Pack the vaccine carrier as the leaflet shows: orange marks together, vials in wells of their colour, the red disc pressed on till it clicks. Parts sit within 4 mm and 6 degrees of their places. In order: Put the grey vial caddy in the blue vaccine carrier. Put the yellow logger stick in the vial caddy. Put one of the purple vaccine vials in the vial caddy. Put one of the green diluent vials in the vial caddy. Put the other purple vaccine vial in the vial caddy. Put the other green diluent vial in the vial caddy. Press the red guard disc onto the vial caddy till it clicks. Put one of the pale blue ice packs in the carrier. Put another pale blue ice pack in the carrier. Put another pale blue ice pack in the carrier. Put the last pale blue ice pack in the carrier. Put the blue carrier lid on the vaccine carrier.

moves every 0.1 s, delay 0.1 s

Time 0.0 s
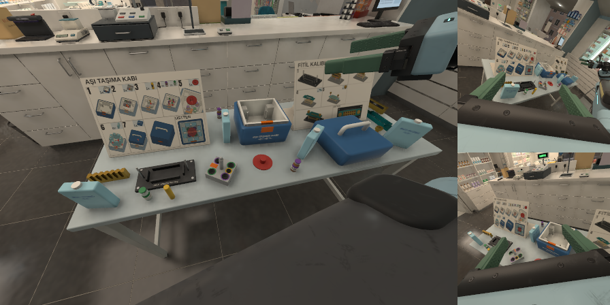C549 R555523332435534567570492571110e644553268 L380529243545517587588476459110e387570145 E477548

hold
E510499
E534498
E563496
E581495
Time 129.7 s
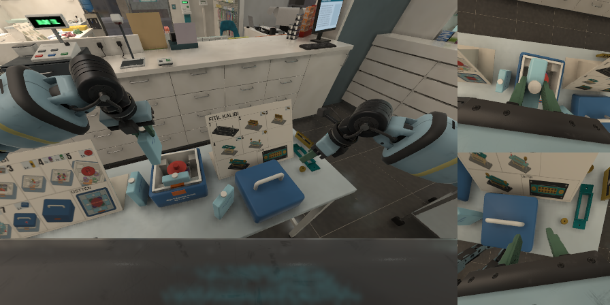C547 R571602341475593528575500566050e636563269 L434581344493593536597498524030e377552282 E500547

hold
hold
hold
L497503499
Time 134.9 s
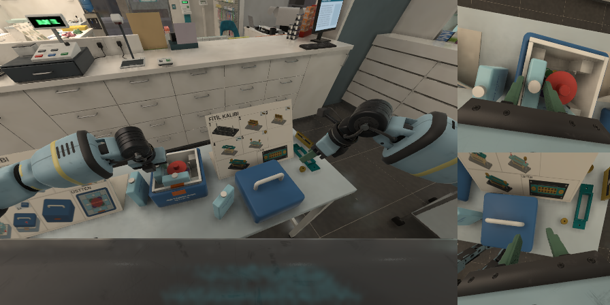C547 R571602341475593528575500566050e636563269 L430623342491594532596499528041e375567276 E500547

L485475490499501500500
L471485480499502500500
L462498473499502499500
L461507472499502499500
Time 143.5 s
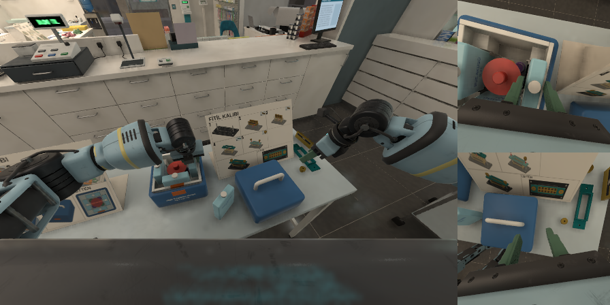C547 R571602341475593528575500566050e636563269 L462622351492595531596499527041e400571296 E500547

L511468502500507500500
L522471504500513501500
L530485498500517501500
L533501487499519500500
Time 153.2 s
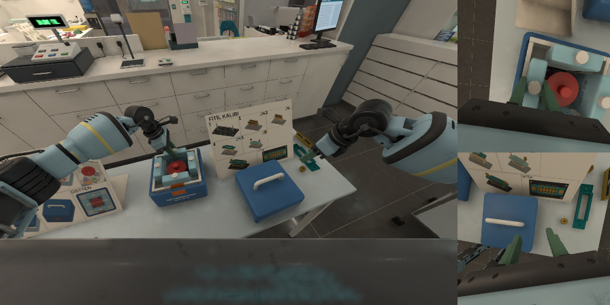C547 R571602341475593528575500566050e636563269 L442625363531595508527499404030e391571290 E500547

hold
hold
L500496500
L500491500
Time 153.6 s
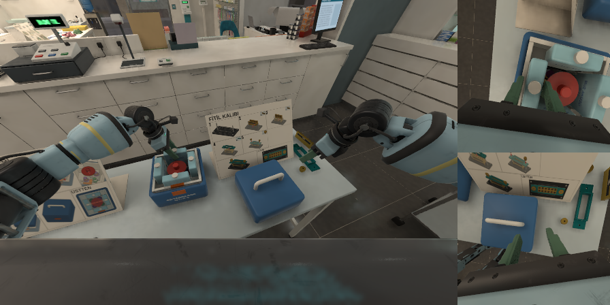C547 R571602341475593528575500566050e636563269 L442625363531595508527499404041e391570290 E500547

L500481500
L502472499500500500509
L514470495
L530474490
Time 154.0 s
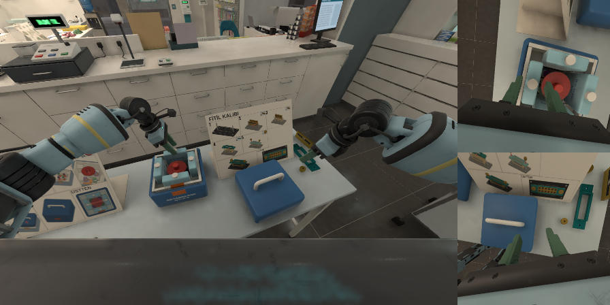C547 R571602341475593528575500566050e636563269 L443616362531595508528499404050e390567290 E500547

L543483487500499499500
L549492485
L551499484500499499500
L551501484501498499500
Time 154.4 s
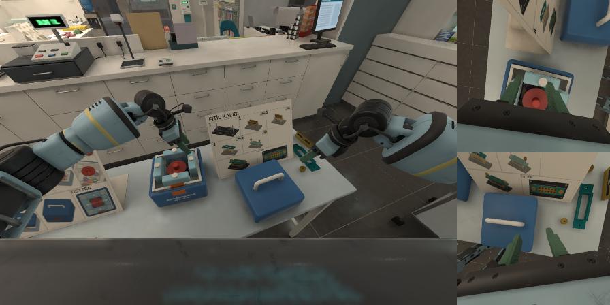C547 R571602341475593528575500566050e636563269 L465610356532594509529499404050e396566295 E500547

L551504483
L551505484500499499500
L551506484500498498500
L551506484
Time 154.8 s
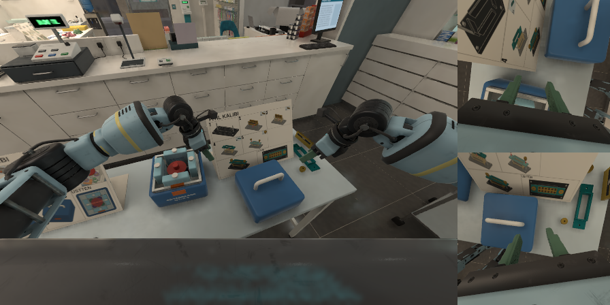C547 R571602341475593528575500566050e636563269 L488612349533594510532499405050e407570300 E500547

L550506484501499499500
L551506484501498499500
L551507483
L550506484501499499500
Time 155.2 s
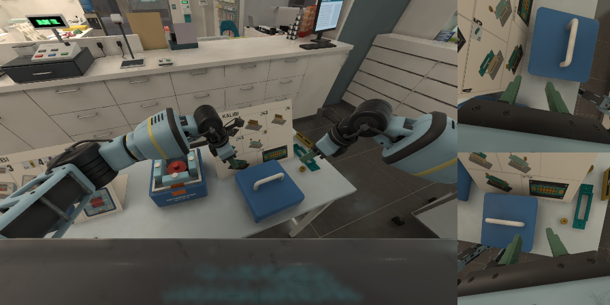C547 R571602341475593528575500566050e636563269 L508614343534593512534499406050e418572303 E500547

L550506484501499499500
L550506484501499499500
L549506485501499499500
L547506486500499499500
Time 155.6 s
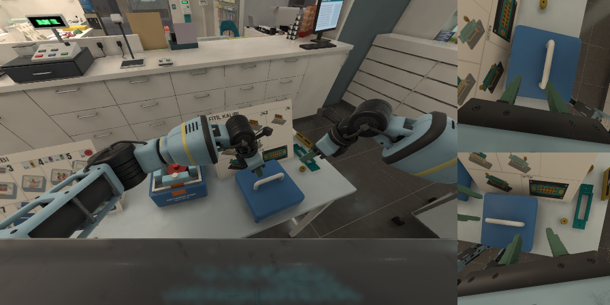C547 R571602341475593528575500566050e636563269 L533618335535593513535500406050e441574305 E500547

L536504488500499499500
L523503492
L511501497
L503500499
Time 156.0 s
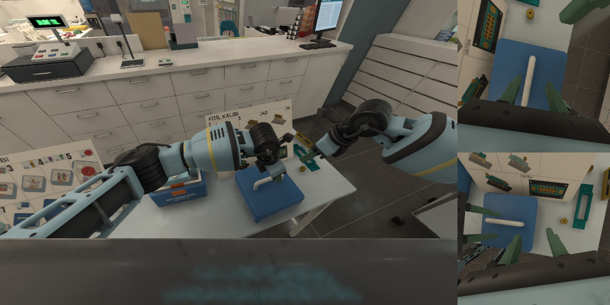C547 R571602341475593528575500566050e636563269 L544619332535593514536500407050e451574304 E500547

hold
L500500500
hold
L499502501500499500500
L498506503
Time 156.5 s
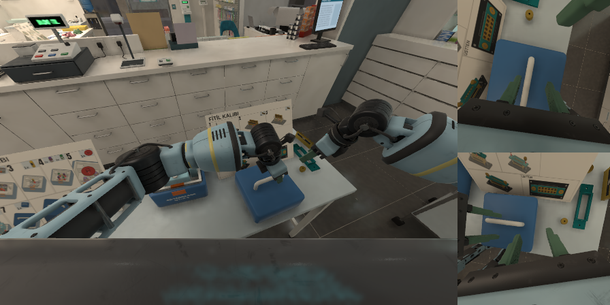C547 R571602341475593528575500566050e636563269 L544619332535592514537500407050e451574304 E500547

L497512506500498500500
L497518507500498500500
L498522505
L499522502500499500500
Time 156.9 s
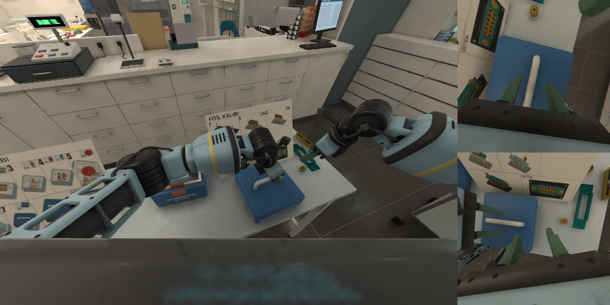C547 R571602341475593528575500566050e636563269 L543627334535593514539500408050e451577303 E500547

L500518500
L500511500
L500506500
hold
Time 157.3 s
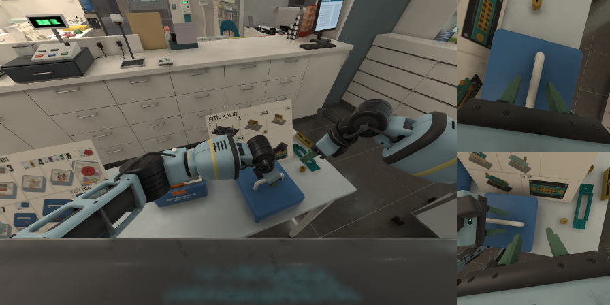C547 R571602341475593528575500566050e636563269 L543632335535593515539500408050e451580302 E500547

hold
L500499500500500500460
L500500500500500500460
L500500500500500500464
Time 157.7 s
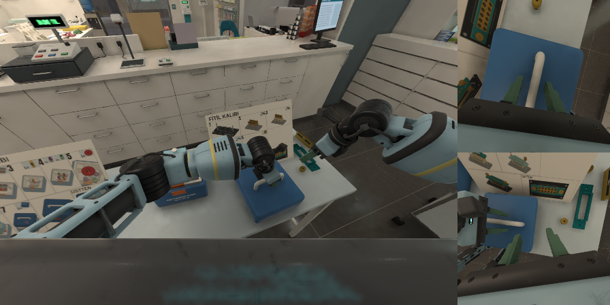C547 R571602341475593528575500566050e636563269 L543632335535593515539500408029e451580302 E500547

hold
hold
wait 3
L500494500
L500487499
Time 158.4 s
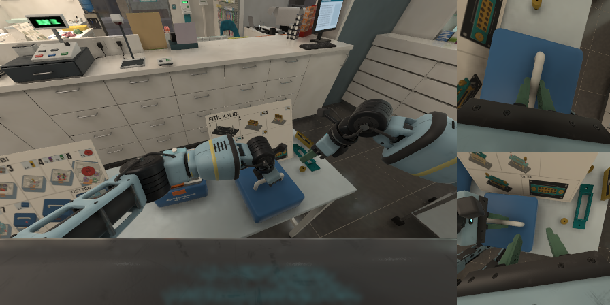C547 R571602341475593528575500566050e636563269 L543632334535593515539500408015e451580302 E500547

L498475499
L494465497
L483460493501501499500
L471462487
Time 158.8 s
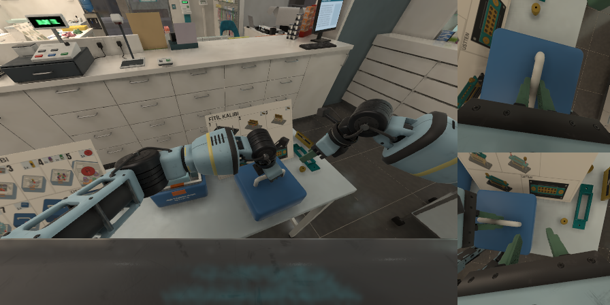C547 R571602341475593528575500566050e636563269 L541620333535592515539500408015e446574305 E500547

L462466483500502500500
L458470481
L456475481500501500500
L454477481500502500500
